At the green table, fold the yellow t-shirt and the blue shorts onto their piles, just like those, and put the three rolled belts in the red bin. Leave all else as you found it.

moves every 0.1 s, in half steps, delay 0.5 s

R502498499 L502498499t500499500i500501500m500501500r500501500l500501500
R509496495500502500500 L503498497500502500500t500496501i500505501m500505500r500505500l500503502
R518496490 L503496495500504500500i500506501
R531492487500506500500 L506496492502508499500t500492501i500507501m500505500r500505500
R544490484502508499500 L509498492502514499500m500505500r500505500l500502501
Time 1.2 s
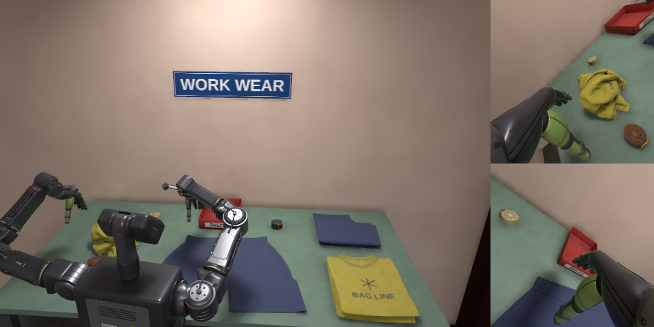C521 R440708616500600499521501598096t515488623i521606624m504606625r487607622l472604602e491674540 L319693589500600500479500402096t515512623i521394624m504394625r487393622l472396602e282687511

R557488481503512500500 L509500492502518499500t500498500i500501500m500501500r500505500l500504502
R569488477501514502500 L510502490503520497500t500492501i500504500m500503500
R578486475500514500500 L513504487503522497500t500499500i500499500m500501500
R581484472502516499500 L513508487503524497500t500491501i500503501m500503500
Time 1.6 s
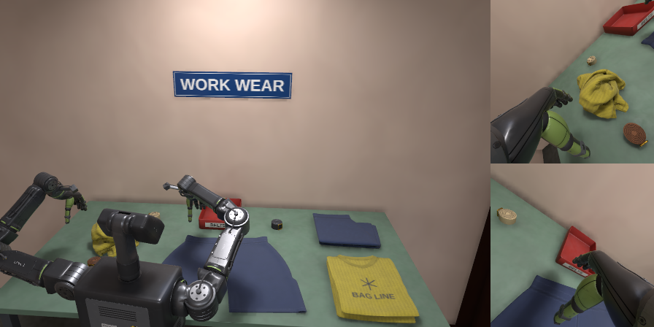C521 R444708615500600499523501597096t515488623i521606624m504606625r487607622l472604602e494674539 L320693588500600500476500403092t515507624i521401625m504399625r488398622l472398604e282688511

R582484471502516499500 L513510487503524497500t500503499i500499500
R584484473500516500500 L513512487503524497500m500501500
R584484473499516498500 L514514486503524497500
R584484473500516500500 L514516486503524497500
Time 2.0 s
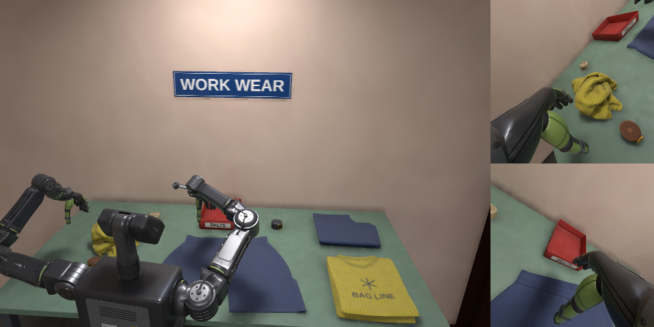C521 R458706610500600500532500595096t515488623i521606624m504606625r487607622l472604602e504673533 L322694587502600502462503408081t515500625i521405626m504402625r488403622l472402606e282692511

R584486473502516499500 L513518487502524499500t500501500
R584484473502518499500 L514520486502524499500
R582484471500518500500 L514522486503524497500
R584486473500516500500 L514524486503524497500
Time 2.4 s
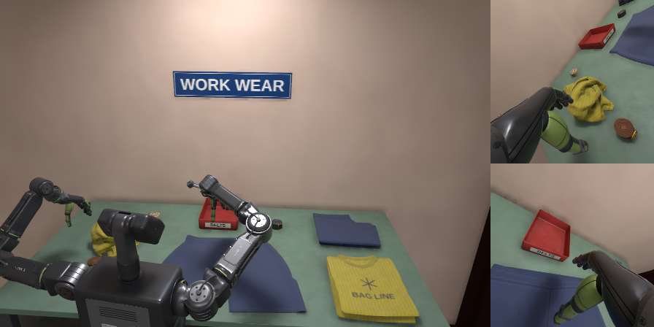C521 R475703605501600501544499590096t515488623i521606624m504606625r487607622l472604602e514672525 L324697584504600504446506416083t515502624i521404626m504404625r488403622l472402606e282698512

R584486473502516499500 L513524487503524497500
R585484471502516499500 L514526486503524497500
R585484471502516499500 L514528486503526497500
R584486473502516499500 L514528486502526499500
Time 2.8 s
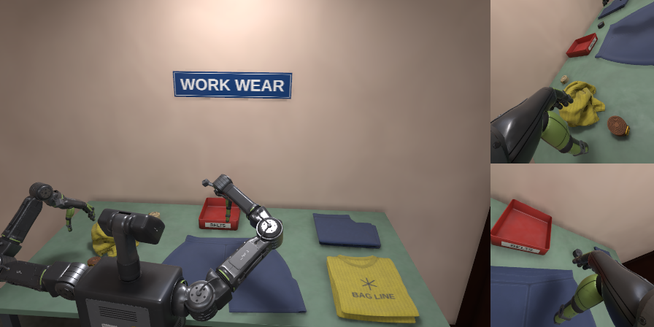C521 R493700599501600502555498583096t515488623i521606624m504606625r487607622l472604602e522673517 L327702582507600505432508427084t515503624i521404626m504404625r488403622l472402606e282706514

R584486473499516498500 L514530486502524499500
R584484473500518500500 L514532486503524497500
R584484473502518499500 L514532486503524497500
R584484473502516499500 L514534486502520499500e507528496
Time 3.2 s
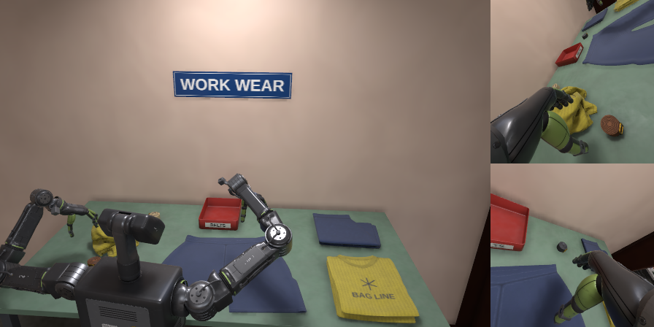C521 R511697593502600503564497576096t515488623i521606624m504606625r487607622l472604602e529674509 L330708579510599506420511441084t515503624i521404626m504404625r488403622l472402606e283714515

R582486474502516499500 L514540486500516500500
R578486475502516499500 L514548486500514500500
R569488477502514499500 L513550487500510500500
R559488480502512499500 L510546490500508500500
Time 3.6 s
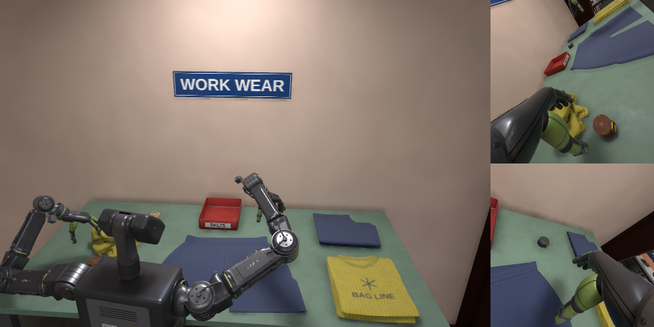C521 R527694588502600502573497569096t515488623i521606624m504606625r487607622l472604602e532675504 L332715576512599506412513455084t515503624i521404626m504404625r488403622l472402606e285720516

R544490484500508500500 L508538491500506500500
R532494489499506498500 L506530492
R486498501502498499500 L499498498500500500500
hold
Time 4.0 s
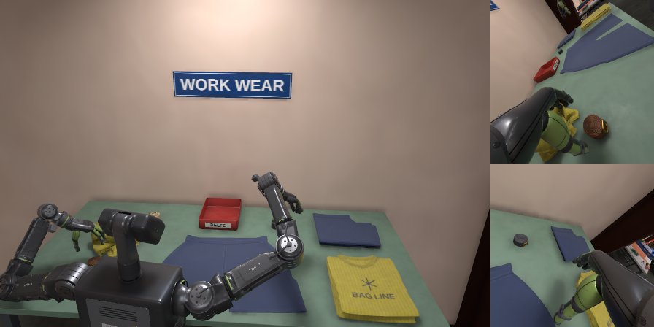C521 R546691582504600503581495559096t515488623i521606624m504606625r487607622l472604602e536676498 L336726573513599505407514466084t515503624i521404626m504404625r488403622l472402606e288730514

R484498503500498500500
hold
hold
Le496494495
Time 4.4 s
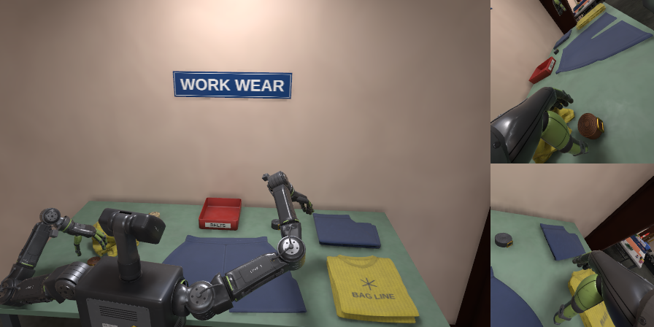C521 R551691581504600503583495556096t515488623i521606624m504606625r487607622l472604602e536677497 L336728573512599505406513468084t515503624i521404626m504404625r488403622l472402606e288732514

Le487480485
L499498498e481468477
R502498499 Le480464475
Le481464474
Le485466479
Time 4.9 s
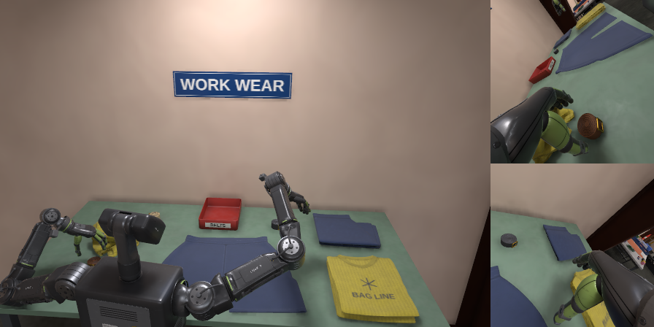C521 R549691581504600503582495557096t515488623i521606624m504606625r487607622l472604602e536677497 L336728573512599505406513468084t515503624i521404626m504404625r488403622l472402606e289732514

Le488470482
Le489472483
hold
hold
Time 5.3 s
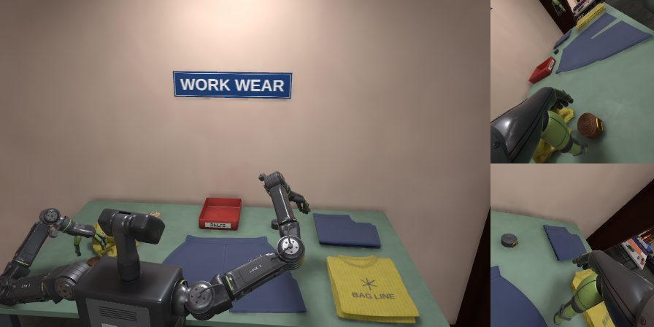C521 R549691581504600503582495557096t515488623i521606624m504606625r487607622l472604602e536677497 L336728572512599505406513468084t515503624i521404626m504404625r488403622l472402606e284724508

hold
Le499494498
R500492500
R500484497e500486500 L502500499e501492494
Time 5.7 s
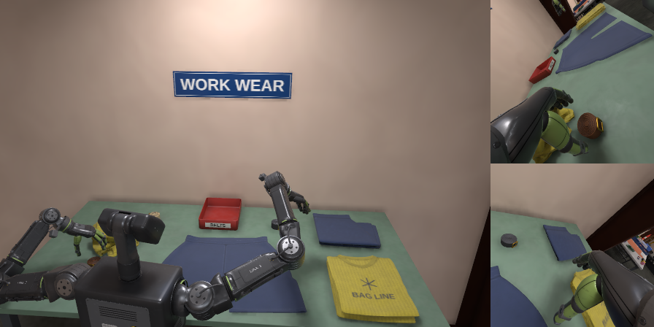C521 R549691581504600503582495557096t515488623i521606624m504606625r487607622l472604602e536677497 L336728573512599505406513468084t515503624i521404626m504404625r488403622l472402606e282719505

R500476497e502476499 Le502488490
R500470500e502470499 Le502484490
R500468500e500466500 L500500500e504484489
R500464500e500462500 Le504482489
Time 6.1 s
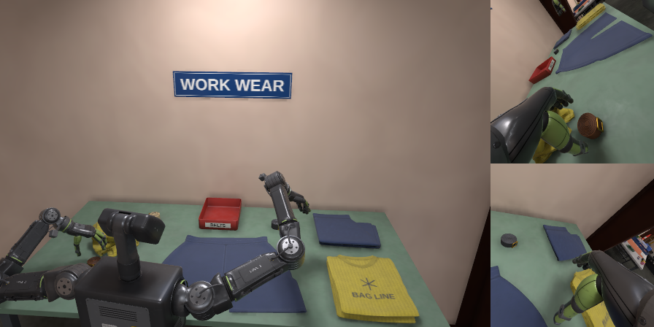C521 R549690581504600503582495557096t515488623i521606624m504606625r487607622l472604602e536676497 L336728573512599505406513468084t515503624i521404626m504404625r488403622l472402606e282718505

R502460499e502460499 Le503480487
R502460499e500462500 L502500499499500498500e503478487
R500462497e500462500 Le503478487
R499466498e500466500 L500498500e504480489
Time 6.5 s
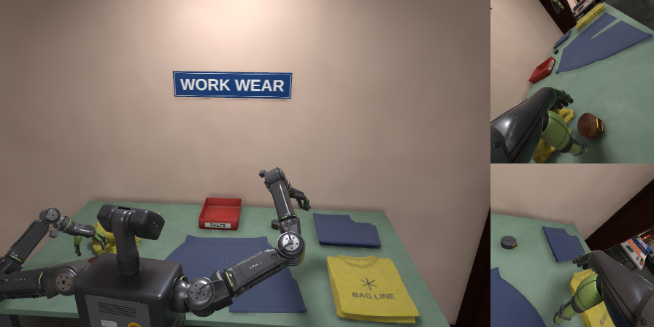C521 R549685581504600503582495557096t515488623i521606624m504606625r487607622l472604602e536670497 L336728572512599505406513468084t515503624i521404626m504404625r488403622l472402606e282715503

R500470500e500472500 Le502482490
R502476499e500478500 Le502486493
R500484497e500486500 L502496499
R500490497e500492500
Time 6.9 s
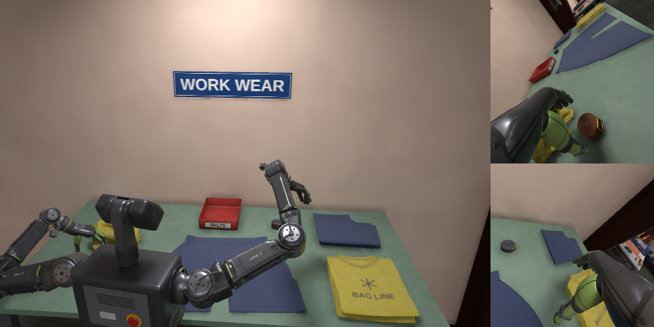C521 R549677581504600503582495557096t515488623i521606624m504606625r487607622l472604602e536662497 L336728573512599505406513468084t515503624i521404626m504404625r488403622l472402606e283710501

hold
L499498498
hold
hold
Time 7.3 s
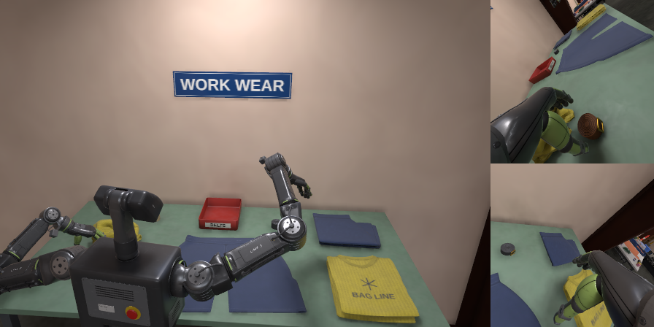C521 R549671581504600503582495557096t515488623i521606624m504606625r487607622l472604602e536657497 L336728573512599504406513468084t515503624i521404626m504404625r488403622l472402606e284707500

R507500496 L502498499t500498500i500502500m500502500r500502500l500501501
R515502493 L502500499t500494501i500501500l501502501
R525504487 L503504497t500498500i500501500
R533506483502502499500 L502506496
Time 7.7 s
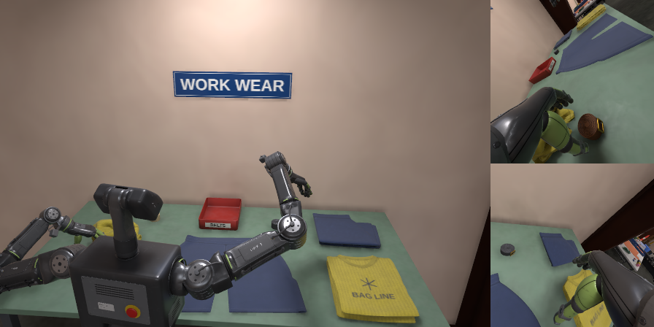C521 R549671581504600503582495557096t515488623i521606624m504606625r487607622l472604602e536656497 L336728573512599505406513468084t515503624i521404626m504404625r488403622l472402606e284707499

R542506478 L502506496502500499500
R548508476 L503508497
R552508475500502500500 L503510497
R555510475 L503510497500502500500
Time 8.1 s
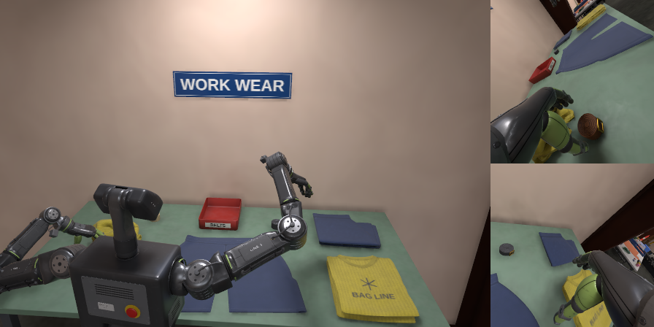C521 R551671581504600503582495557096t515488623i521606624m504606625r487607622l472604602e537657496 L336728573512599505406513468081t515501624i521405626m504405625r488405622l472404606e284707499

R554510474502502499500 L502508496
R554510474502502499500 L502508496
R554508474 L502510496
R555508475499502498500 L503510497
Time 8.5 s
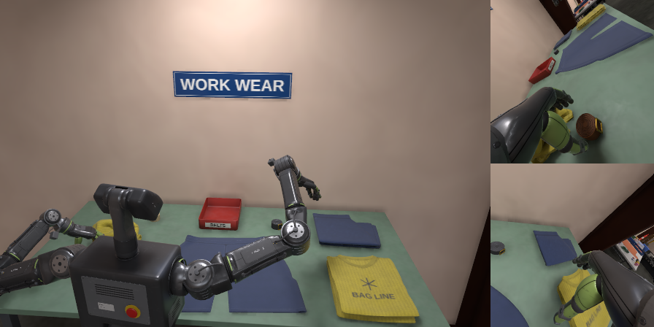C521 R561673576504600504583494556096t515488623i521606624m504606625r487607622l472604602e539660491 L337731572513599505406514468080t515501624i521405626m504405625r488405622l473404607e284708498

R555510475 L502510499499500498500
R552510475502502499500 L500510500
R552510475502502499500 L499510498
R554510474502502499500 L500510497
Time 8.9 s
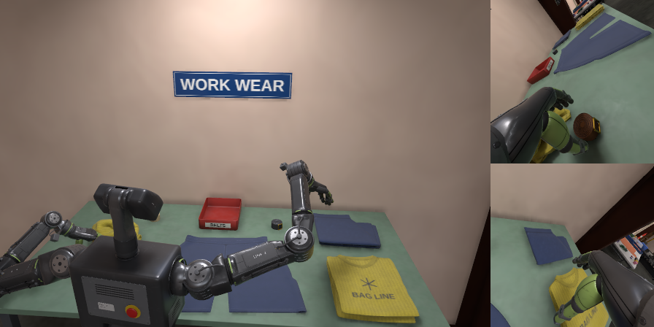C521 R572676571505600504583494555096t515488623i521606624m504606625r487607622l472604602e541663487 L337733572513599505406514469080t515501624i521405626m504405625r488405622l473404607e284709498

R554510474 L502512499500502500500
R552510475500502497500 L500510500
R553510477 L499510498
R553508477502502499500 L499510498
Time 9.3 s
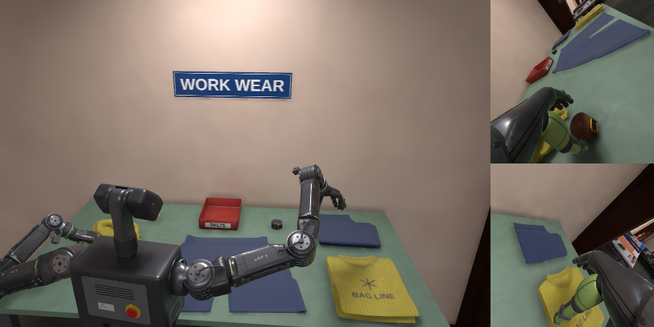C521 R584678565505600504584493554096t515488623i521606624m504606625r487607622l472604602e542665484 L338735571513599504406514469080t515501624i521405626m504405625r488405622l473404607e285710497

R552508475502502499500 L500510500
R552510475 L500510500
R552510475499502498500 L499510498
R549508478 L497510500
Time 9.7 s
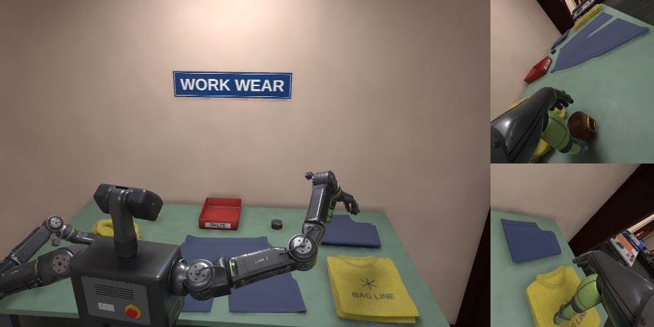C521 R596681560506600504585493553096t515488623i521606624m504606625r487607622l472604602e543666482 L338738571513599504406514470080t515501624i521405626m504405625r488405622l473404607e285711497

R543506480502502499500 L498510501
R536504484502502499500 L498508501
R527502488
R516502492 L500502500
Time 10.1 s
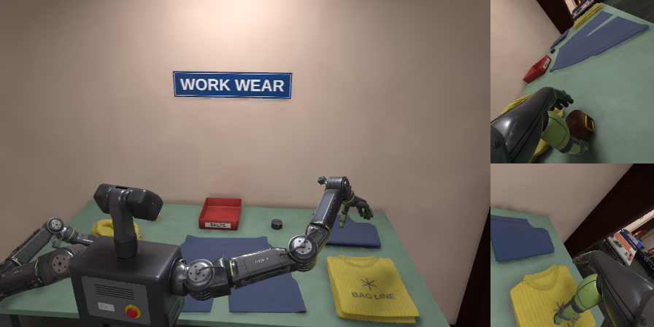C521 R606683555507600504585492552096t515488623i521606624m504606625r487607622l472604602e543666483 L338740571513599504406514470080t515501624i521405626m504405625r488405622l473404607e285712496

R507500496 L500502500
R502498499
hold
Lt500493500i500504500m500506500r500506500l500505502
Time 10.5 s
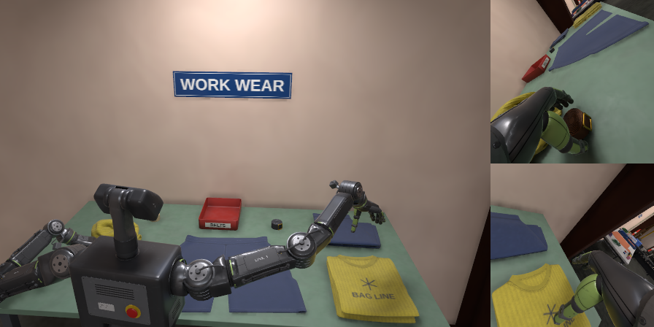C521 R616685551507600505586492551096t515488623i521606624m504606625r487607622l472604602e542665486 L338742571513599504406514470080t515501624i521405626m504405625r488405622l473404607e286712496

Lt500487500i500511500m500512500r500512500l500511502
Lt500487500m500512500r500512500l500511502
Lt500488500i500510500m500512500r500512500l500512500
Lt500502500i500509500m500505500r500505500l500505500
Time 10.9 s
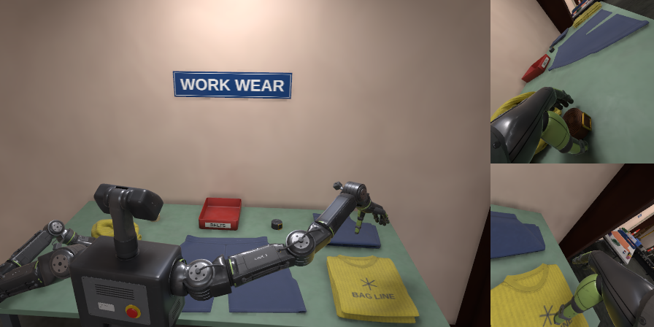C521 R618685550507600505586492551096t515488623i521606624m504606625r487607622l472604602e541665487 L338743571513599504406514470080t515501624i521405626m504405625r488405622l473404607e286712496

Li500504500m500505500r500505500l500504500
Lt500501500m500501500r500504500l500502500
Lt501487499i500504499m500503499r500502500l500501500
Lt501473496i500511498m500505498r500503500l500502500
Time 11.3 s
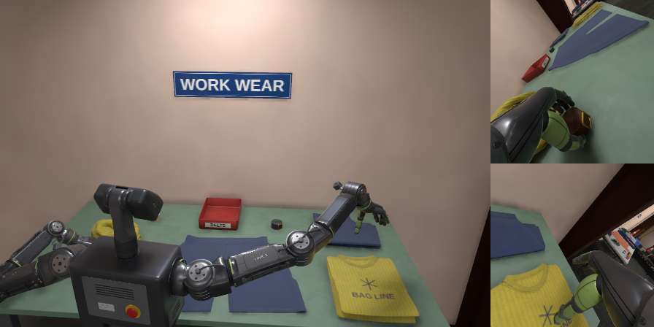C521 R618685550507600504586491551096t515488623i521606624m504606625r487607622l472604602e541665487 L338743571513599504406514470055t515488624i521416626m504418625r488418622l473417609e286712496

Lt502466493i500516497m500509498l500502500
Lt502470493m500510498
Li499518497m500513498r500503500l500503500
Lt502474494i499517497
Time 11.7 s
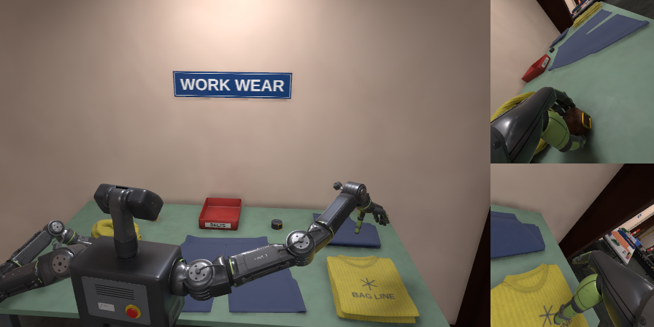C521 R618685550507600504586491551096t515488623i521606624m504606625r487607622l472604602e541665487 L338743571513599504406514470052t515489624i521421626m504421625r488424622l473422609e286712496

Lt501477496i499514498m501511498
Lt501480496i499512498m501509498
Lt501483498i499510499m501507499
Lt500486498i499509499m500506499
R497496500 L497498500t500488498i500508499m500507498
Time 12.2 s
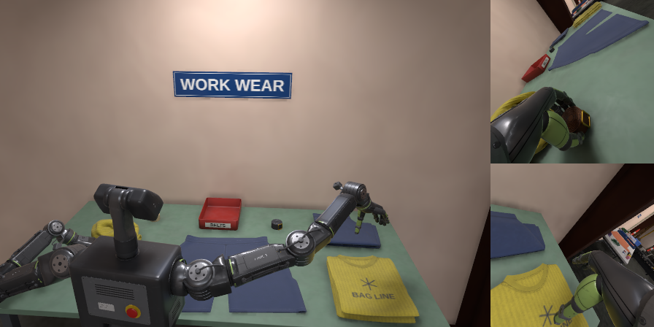C521 R618685550507600505586492550096t515488623i521606624m504606625r487607622l472604602e541665487 L338743571513599504406514470049t515485624i521422625m504421626r488427622l473425609e286712496

R497494500
Lt501486498i500509499
Lt501482498i499509499m501507499
R499498498 Lt501480497i499510499m501508499
hold
R494498502
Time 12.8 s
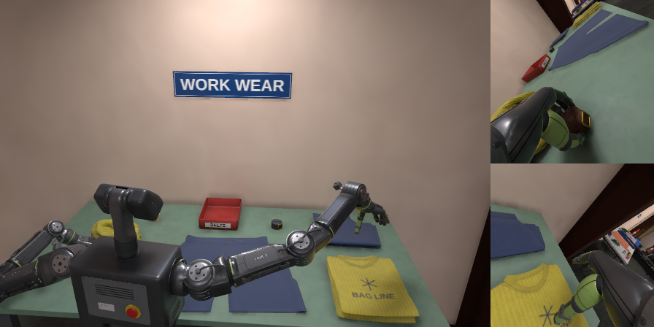C521 R618685550507600504586491550096t515488623i521606624m504606625r487607622l472604602e541665487 L338743571513599504406514470050t515487624i521422625m504421625r488428622l473425609e286712496

R486498509 L499496498t501481497
R474500516502496499500 L499494498t501482497m500508498
R463502521502492499500 L497492500e496494498
R455504527500490500500 L498488501t501483498i500509499e496492501
R446504535500490500500 L500486500e497494503
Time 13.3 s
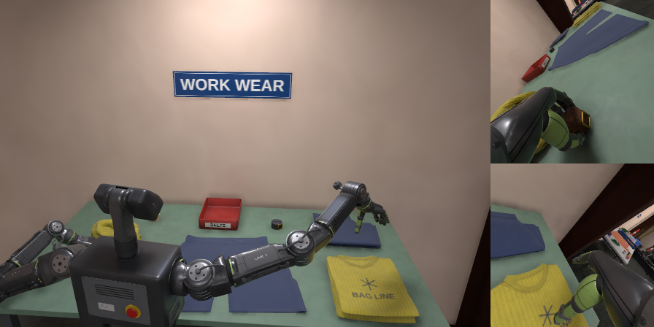C521 R618685550507600504586491551096t515488623i521606624m504606625r487607622l472604602e541665487 L338743571513599504406514470049t515486624i521422625m504421626r488428622l473425609e286712496

R437506539502488499500e504504483 L500486500t500484498m501507499e498496501
R430508544502486499500 L499486498e498496501
R427508547502484499500 L499482498e498496501
R424510547500484500500 L500482500e498496504
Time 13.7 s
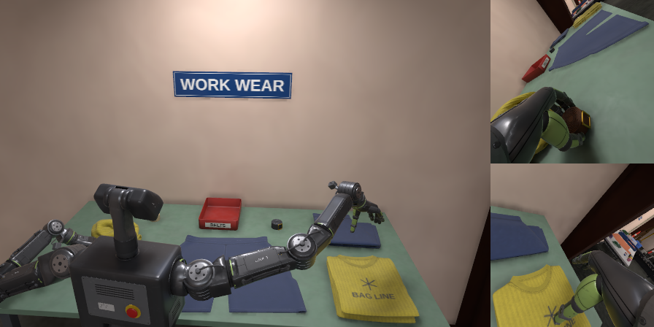C521 R612685554508600505584491554096t515488623i521606624m504606625r487607622l472604602e543667483 L337742571513599504406514470049t515486624i521422626m504421625r488428622l473425609e285712496

R426512548500484500500 L500484500e498496504
R426512548502484499500 L500484500e497496500
R426512548502486499500 L500484500500498500500t501485498i499508499e498494501
R427512547503486500500 L500484500
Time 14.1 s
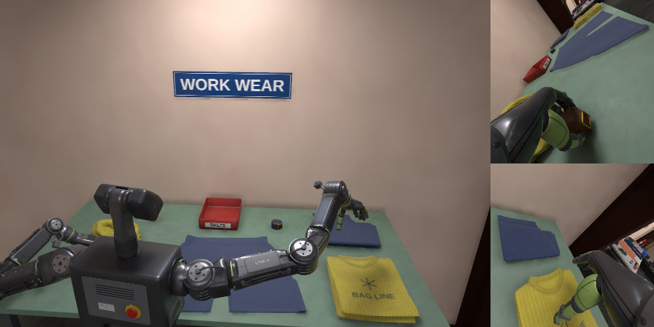C521 R599687563508599507578489561096t515488623i521606624m504606625r487607622l472604602e543668481 L338739571513599504406514470050t515486624i521422626m504421626r488428622l473425609e285711496

R427514547503484500500 L499484498
R427516547502484499500 L500482500
R427514547502484499500 L500484500
R430514547500486500500 L500484500
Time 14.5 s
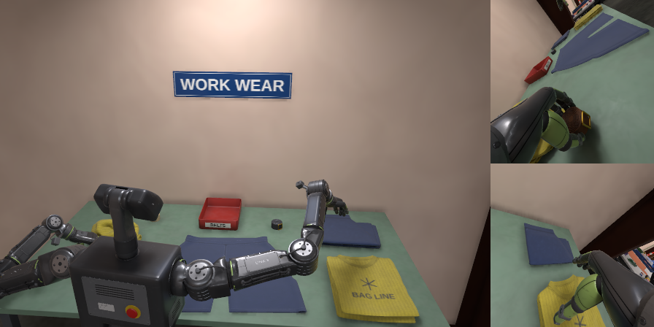C521 R583690573509599508571488570096t515488623i521606624m504606625r487607622l472604602e543669482 L338736571513599504406514469050t515486624i521422626m504421626r488428622l473425609e285710497

R430516547500486500500 L500484500
R427516547502484499500 L501484502
R429518546502484499500 L501484502
R430518544501484502500 L501482502
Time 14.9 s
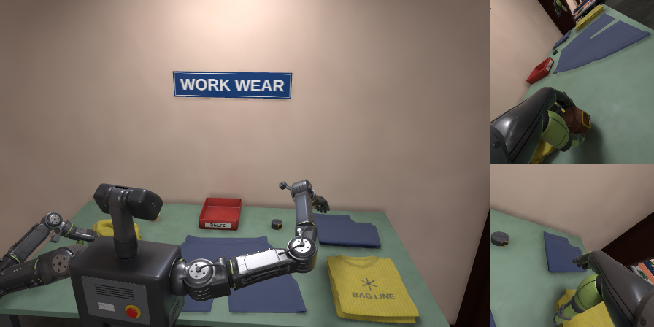C521 R567694584508599510562487577096t515488623i521606624m504606625r487607622l472604602e542669487 L338732571513599505406514469050t515487624i521422626m504421626r488428622l473425609e284709498

R429520546501484502500 L501482502
R430520547500484500500 L503484500
R430522547500484500500e480496542 L503484500
R432522546500484500500 L504484502
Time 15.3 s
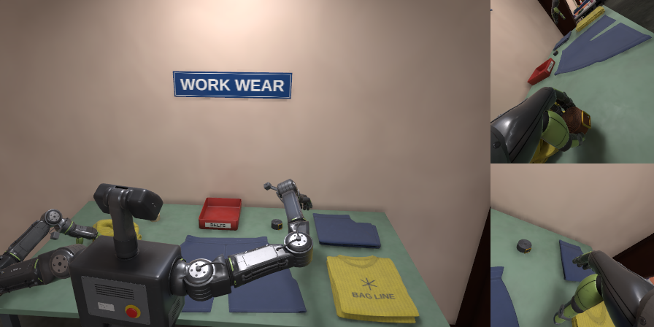C521 R552698594508599512553486584096t515488623i521606624m504606625r487607622l472604602e540669494 L338729572513599504406514469050t515487624i521422626m504421626r488428622l473425609e284707499

R430522544500484500500 L503484503
R432526546500484500500 L503484503
R435526543503484500500 L504484502
R439524540503486500500 L504484502
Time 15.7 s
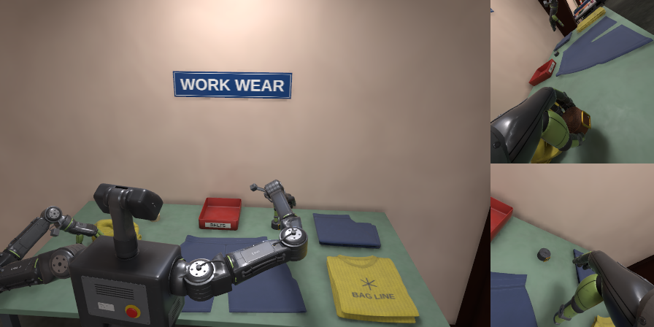C521 R537702605506599512543486589096t515488623i521606624m504606625r487607622l472604602e536669504 L339726572513599504406514469050t515487624i521422626m504421626r488428622l473425609e283706500

R447520533500488500500 L503486500
R458516527500490500500 L503488500
R467514522501492502500 L503490500
R476510515501494502500 L503492500
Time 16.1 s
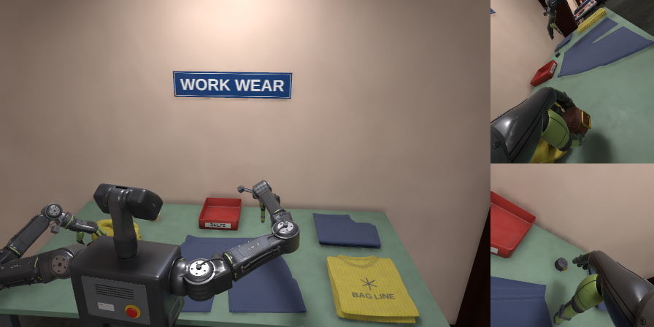C521 R522708615505599513532487594096t515488623i521606624m504606625r487607622l472604602e531670513 L339723573513599504406514469050t515487624i521422626m504421626r488428622l473425609e283704502

R486504509500496500500 L502494499
R494500502
hold
hold
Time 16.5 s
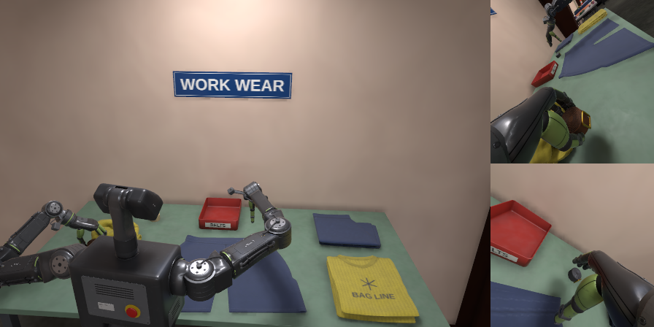C521 R511713623504599513524486596096t515488623i521606624m504606625r487607622l472604602e526672520 L340721574513599504406514469050t515487624i521422626m504421626r488428622l473425609e283702503

hold
hold
L503496497
R505498496
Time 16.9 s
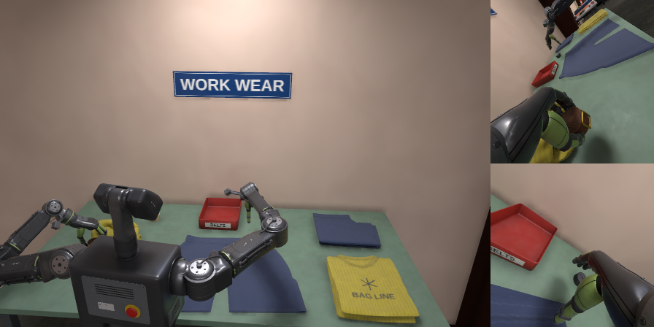C521 R508714625503599513521487597096t515488623i521606624m504606625r487607622l472604602e525672522 L340720574513599504406514469050t515487624i521422626m504421626r488428622l473425609e283702503

L505496496
R503498497 L502496496
hold
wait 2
Le503508503
